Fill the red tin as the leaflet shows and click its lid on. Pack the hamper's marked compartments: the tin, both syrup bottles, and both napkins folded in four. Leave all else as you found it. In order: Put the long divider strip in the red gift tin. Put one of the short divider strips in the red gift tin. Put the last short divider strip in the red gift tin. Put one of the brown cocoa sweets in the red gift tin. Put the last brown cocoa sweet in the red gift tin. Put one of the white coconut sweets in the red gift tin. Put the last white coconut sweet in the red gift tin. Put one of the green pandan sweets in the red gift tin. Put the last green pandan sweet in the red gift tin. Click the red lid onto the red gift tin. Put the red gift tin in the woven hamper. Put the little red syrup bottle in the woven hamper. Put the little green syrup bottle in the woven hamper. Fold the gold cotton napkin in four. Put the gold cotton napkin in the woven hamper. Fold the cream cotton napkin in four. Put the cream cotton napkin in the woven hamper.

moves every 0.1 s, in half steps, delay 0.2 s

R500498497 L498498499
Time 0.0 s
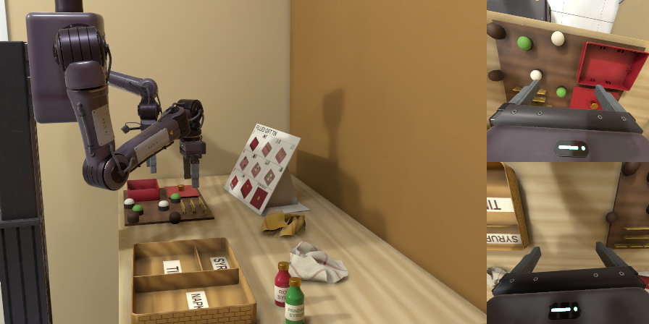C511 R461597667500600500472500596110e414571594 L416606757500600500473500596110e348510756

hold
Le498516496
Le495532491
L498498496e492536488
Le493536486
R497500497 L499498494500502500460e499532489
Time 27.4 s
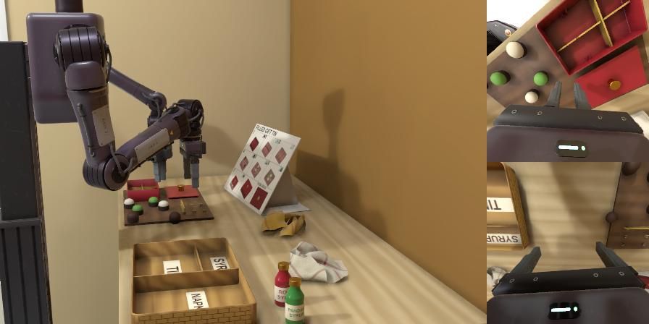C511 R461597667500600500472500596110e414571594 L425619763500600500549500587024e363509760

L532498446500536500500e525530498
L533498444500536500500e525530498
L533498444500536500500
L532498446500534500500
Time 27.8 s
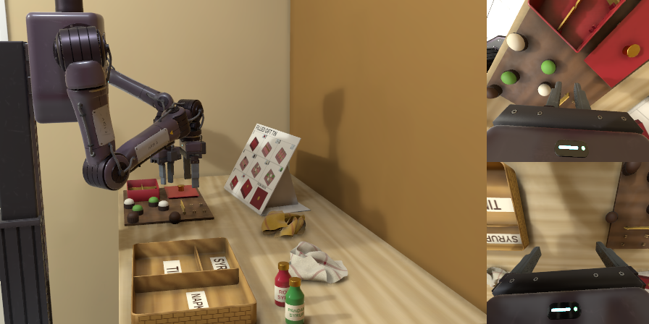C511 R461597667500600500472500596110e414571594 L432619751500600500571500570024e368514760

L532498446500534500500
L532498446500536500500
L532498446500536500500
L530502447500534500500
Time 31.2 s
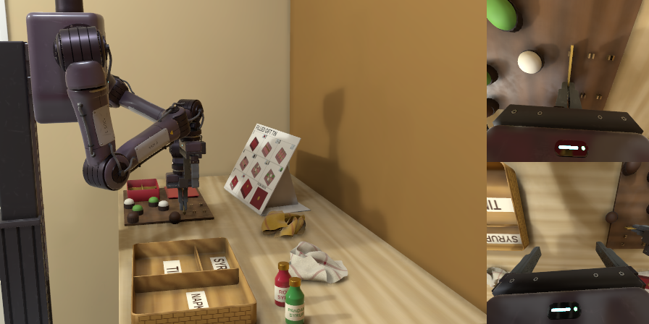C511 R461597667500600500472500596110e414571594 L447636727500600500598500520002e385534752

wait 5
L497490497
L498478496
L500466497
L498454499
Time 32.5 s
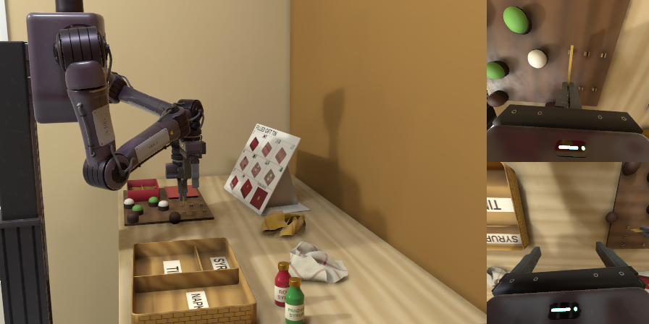C511 R461597667500600500472500596110e414571594 L447625727500600500598500521002e383530755

L471486535499468502500
L468494539499464502500
L467498540500464500500
L468498539501464498500
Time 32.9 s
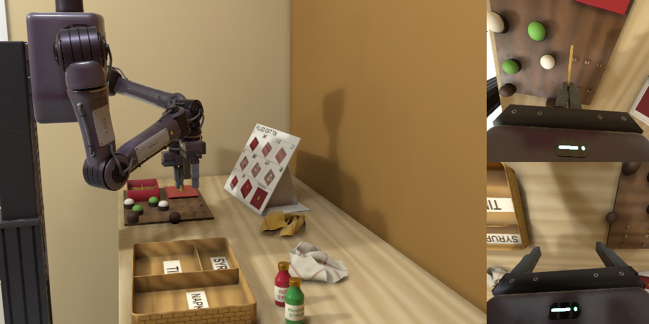C511 R461597667500600500472500596110e414571594 L443617733500600499593500536002e378524757

L467498537502464501500
L468498539502464501500
L470498540500464500500
L467498540500466500500
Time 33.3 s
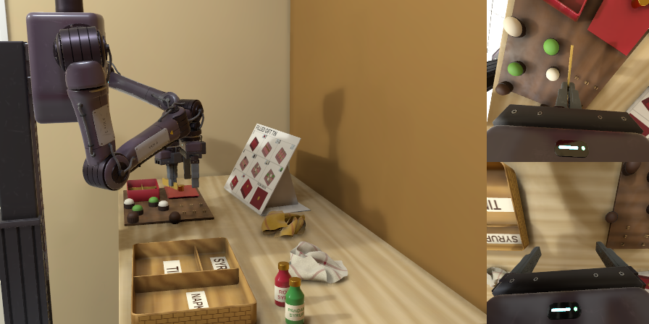C511 R461597667500600500472500596110e414571594 L436617742500600500580500560002e371518759

L467498540500464500500
L467500540500464500500
L467498540500464500500
L465498539500464500500
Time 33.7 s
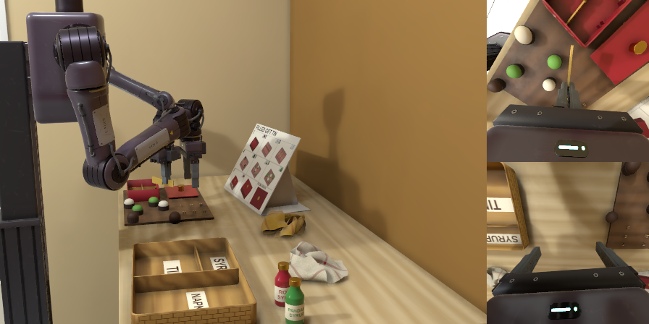C511 R461597667500600500472500596110e414571594 L429617751500600500560500580002e366512760

L468498539500464500500
L468498539500464500500
L467498540500464500500
L465498539500464500500
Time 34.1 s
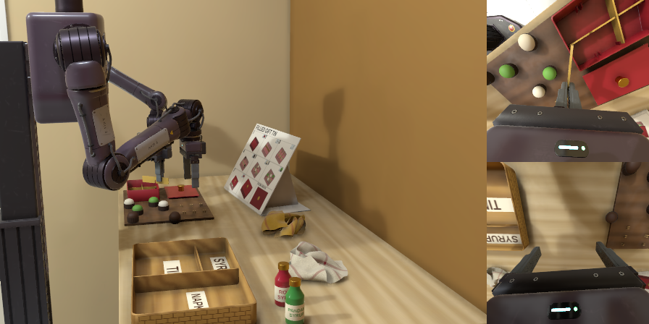C511 R461597667500600500472500596110e414571594 L422617760500600500536500593002e362505760

L468498539501464498500
L468498539501466498500
L468498539500466500500
L468500539500466500500
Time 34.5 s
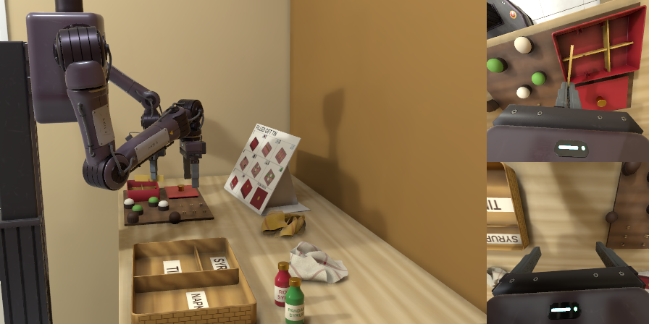C511 R461597667500600500472500596110e414571594 L415617771500600500506500600002e359499760

L475508531500472500500
L479516522502478501500
L490520510
L494518501
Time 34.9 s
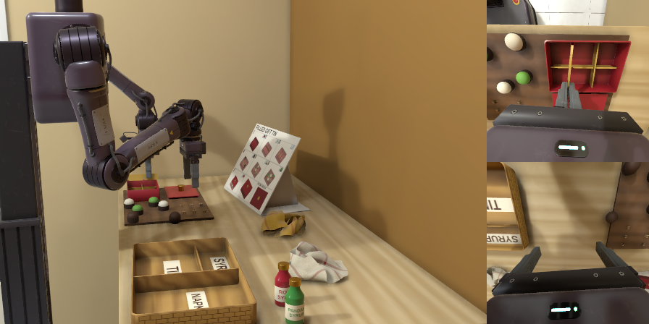C511 R461597667500600500472500596110e414571594 L409618778500600500485500599002e358497760

L497510497500500500500
L500502497
L500498497
hold
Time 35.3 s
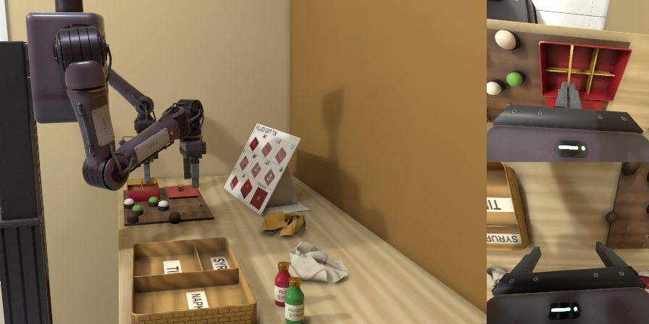C511 R461597667500600500472500596110e414571594 L408622780500600500480500598002e359500760

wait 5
L498502499
L500506497
L500512497
L500516497
